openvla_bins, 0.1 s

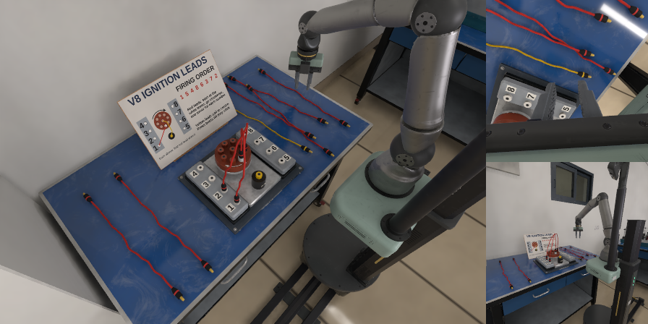R 218 -281 1067, 4 64 77, 97 15 -17, 30. Base. Camera 1768, 0 -57 -82

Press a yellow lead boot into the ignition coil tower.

129 133 130 119 120 120 70 128 128 128
